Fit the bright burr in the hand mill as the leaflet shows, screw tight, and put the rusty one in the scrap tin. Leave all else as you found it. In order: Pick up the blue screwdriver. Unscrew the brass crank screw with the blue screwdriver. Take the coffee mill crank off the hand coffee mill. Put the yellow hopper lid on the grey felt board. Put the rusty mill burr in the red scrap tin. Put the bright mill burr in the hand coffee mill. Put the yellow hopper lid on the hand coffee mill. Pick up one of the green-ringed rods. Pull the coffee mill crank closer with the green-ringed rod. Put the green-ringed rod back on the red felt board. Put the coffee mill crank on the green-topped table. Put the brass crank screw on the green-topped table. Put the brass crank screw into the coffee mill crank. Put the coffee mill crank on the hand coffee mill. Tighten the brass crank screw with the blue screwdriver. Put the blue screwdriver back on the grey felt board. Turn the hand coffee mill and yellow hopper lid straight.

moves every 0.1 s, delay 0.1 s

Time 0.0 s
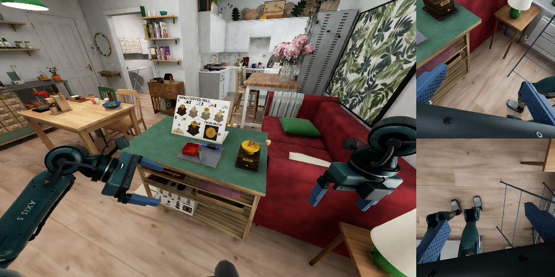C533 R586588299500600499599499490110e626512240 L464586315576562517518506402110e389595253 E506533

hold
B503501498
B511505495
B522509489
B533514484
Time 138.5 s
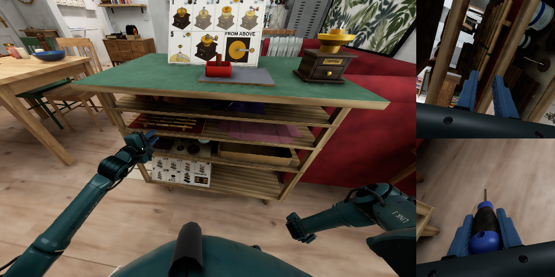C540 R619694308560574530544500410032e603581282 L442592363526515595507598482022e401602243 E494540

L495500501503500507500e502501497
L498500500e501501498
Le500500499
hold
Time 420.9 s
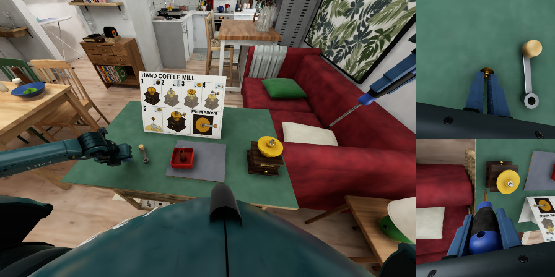C548 R598539319478597512404481481032e630523250 L409629332491593537597500525007e370548258 E505548

hold
hold
L500499500
hold
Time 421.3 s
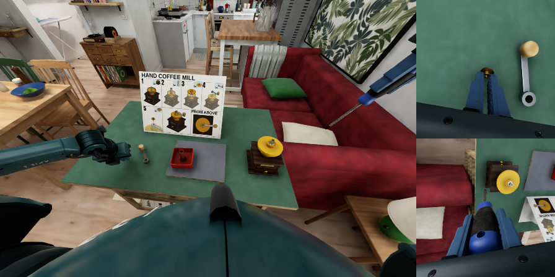C548 R598539319478597512404481481032e630523250 L409628332491593537597500525007e370548258 E505548

hold
L501500500498498499500
L503499499497496498500
L507496498495493496500
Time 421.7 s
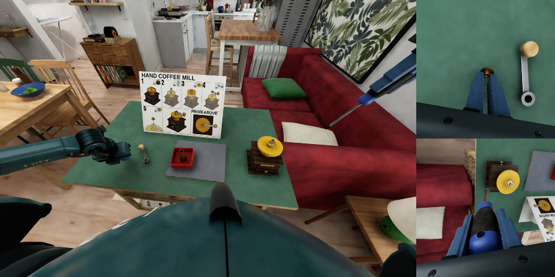C548 R598539319478597512404481481032e630523250 L409627332491593534596499528007e370548259 E505548

L510495497493490494500
L512494497491488492500
L513494496491486491500
L513494496490486491500
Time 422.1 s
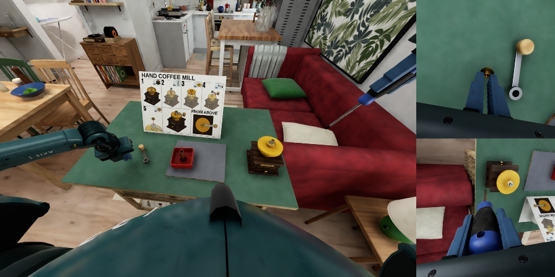C548 R598539319478597512404481481032e630523250 L414625330496597522589493545007e371549262 E505548

L513495496490486491500
L513496497490486491500
L512497496490486491500
L513497496491486491500
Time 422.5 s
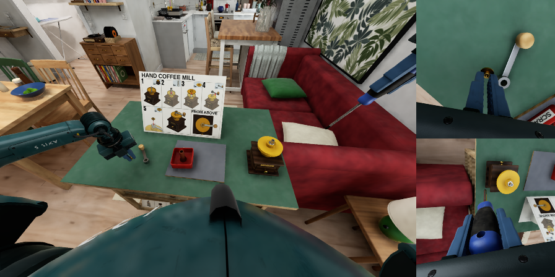C548 R598539319478597512404481481032e630523250 L419623329506599508577490563007e373551265 E505548

L513498496491486491500
L512499496490486491500
L512500497490487491500
L511500497491487492500
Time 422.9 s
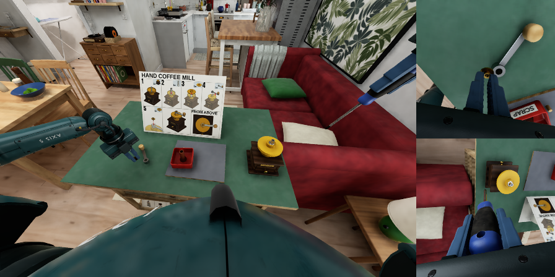C548 R598539319478597512404481481032e630523250 L425622327519598497561491579007e374552267 E505548

L510500497492488493500
L508500498494492495500e501499503
L505500499496495497500
L502500500498497498500
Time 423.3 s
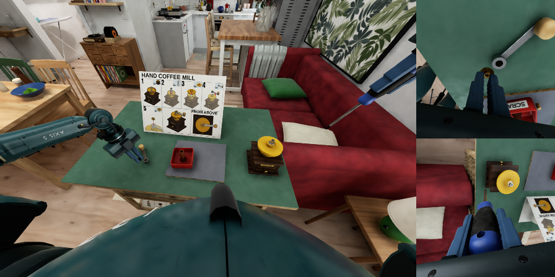C548 R598539319478597512404481481032e630523250 L428622326527596491549494587007e375552269 E505548

hold
hold
hold
L501502502
L502504505
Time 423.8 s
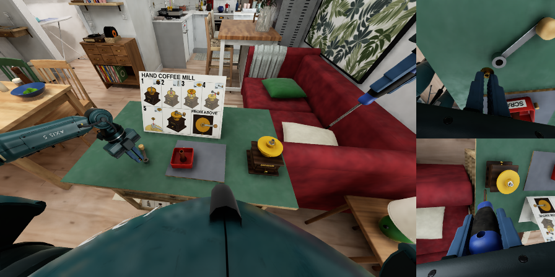C548 R598539319478597512404481481032e630522250 L428623326528596491548494588007e375553269 E505548

L504506509
L504507511
L503508509
L502508505
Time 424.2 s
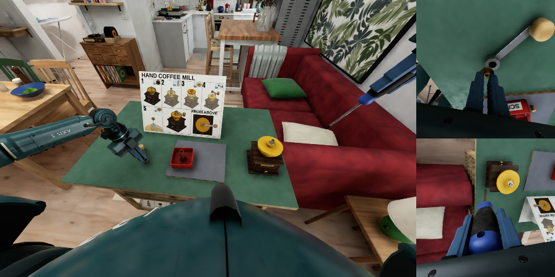C548 R598539319478597512404481481032e630522250 L430625330528595491548494588007e378555272 E505548

L501506502501500500500
L500504501
L500502500
hold
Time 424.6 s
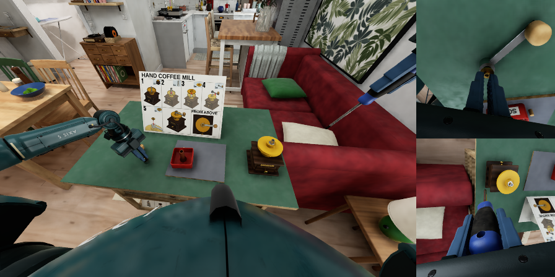C548 R598539319478597512404481481032e630522250 L430628331528596492548493587007e378556273 E505548

hold
L500500500
L500501500
L500503500
L500503500
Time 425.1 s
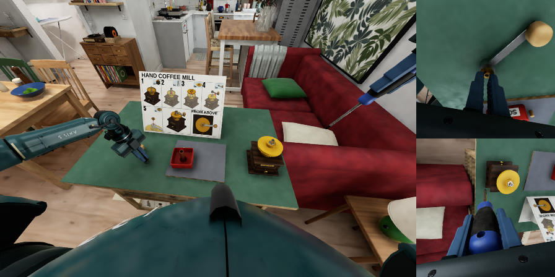C548 R598539319478597512404481481032e630522250 L430628331528596492548493587007e378556273 E505548

L500503500
L500503500
L500503500
L500503500
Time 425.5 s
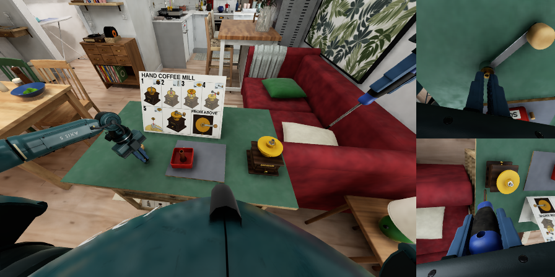C548 R598539319478597512404481481032e630522250 L430629331528596492548493587007e378557273 E505548

L500503500
L500500500
hold
hold
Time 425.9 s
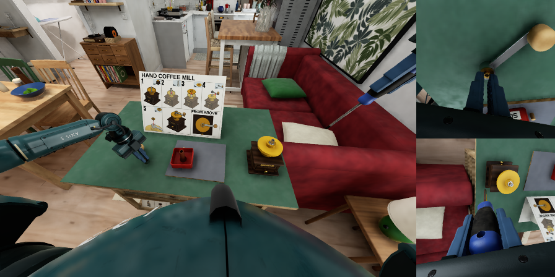C548 R598539319478597512404481481032e630522250 L430630331528596492548493587007e378557273 E505548

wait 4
L501500500
hold
L502500500
hold
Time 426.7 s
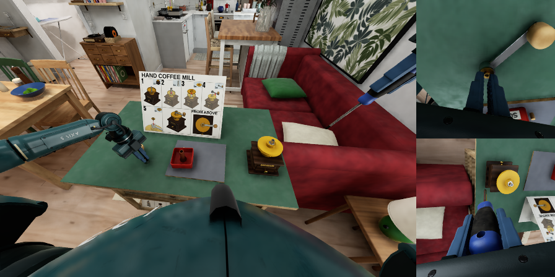C548 R598539319478597512404481481032e630522250 L430630331528596492548493587007e378557273 E505548

hold
hold
L500500500500500500523
hold
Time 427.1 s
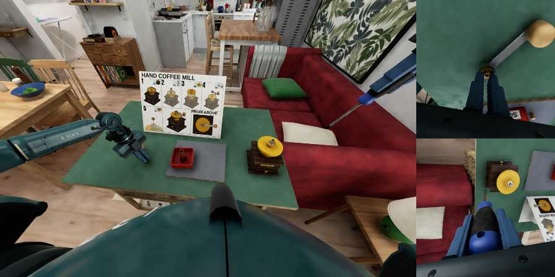C548 R598539319478597512404481481032e630522250 L430630331528596492548493587012e378557273 E505548

hold
hold
hold
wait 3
L500497500
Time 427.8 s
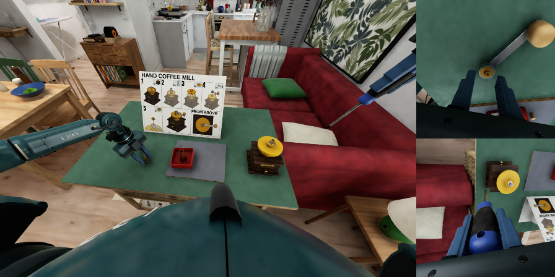C548 R598539319478597512404481481032e630522250 L430630331528596492548493587030e379557273 E505548

L500494500500500501510
L499491500502502502500
L499490500504505503500
L499492500506508505500
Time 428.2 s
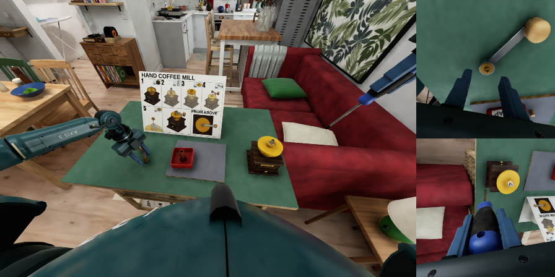C548 R598539319478597512404481481032e630522250 L430626331525596493551492586040e378555273 E505548

L498496500508510507500
L498499500509511508500
L498499501510511509500
L499499501510511509500
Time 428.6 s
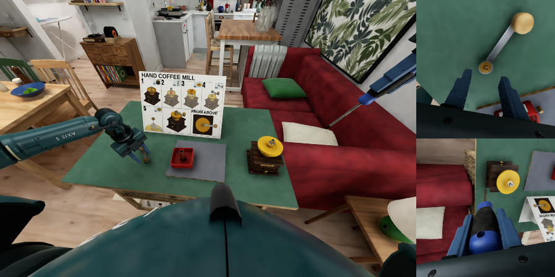C548 R598539319478597512404481481032e630522250 L430625331514599503565489575040e377554272 E505548

L499499501510512509500
L499499501510512509500
L498498501510512509500
L498498500510512509500
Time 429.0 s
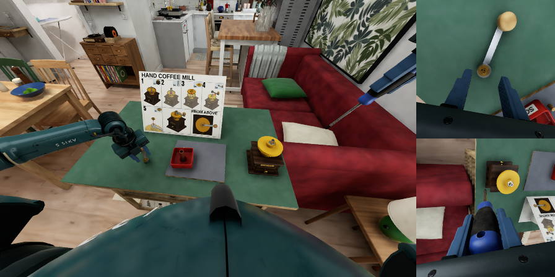C548 R598539319478597512404481481032e630522250 L429624332502599516578488561040e376554271 E505548

L499498501510511508500
L499498501509511508500
L499498501509512509500
L499498501510512509500
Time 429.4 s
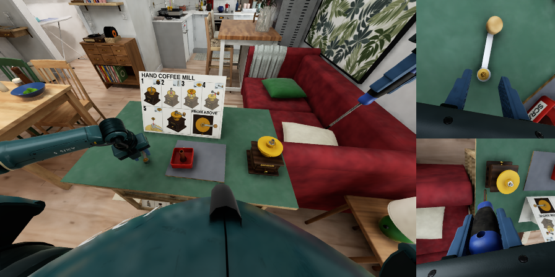C548 R598539319478597512404481481032e630522250 L428623332494595530589492545040e376553269 E505548

L500498501510512509500
L500498501510511508500
L499498501509510507500
L499498501507508506500
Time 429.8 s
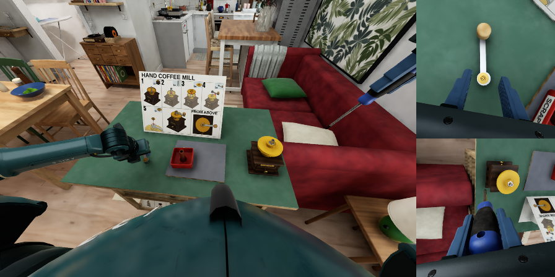C548 R598539319478597512404481481032e630522250 L428622333489589544596497529040e375553267 E505548

L500499500504505504500
L500500500502502502500
L500500500
hold
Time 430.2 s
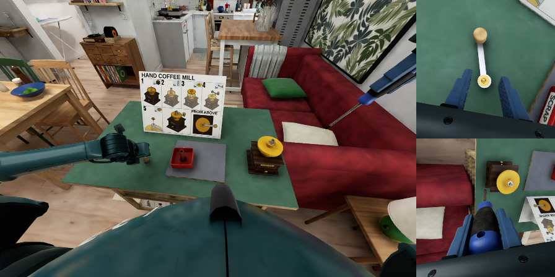C548 R598539319478597512404481481032e630522250 L428622333488587549597500524040e375554267 E505548

hold
L500504502500500500475
L500508503
L501512504
L501513504
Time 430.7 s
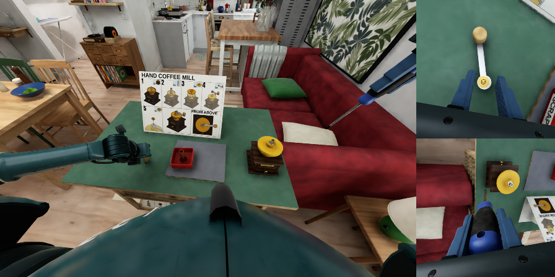C548 R598539319478597512404481481032e630522250 L428625334488587548597500524021e375555268 E505548

L500511502
L500507500
L500503500
hold
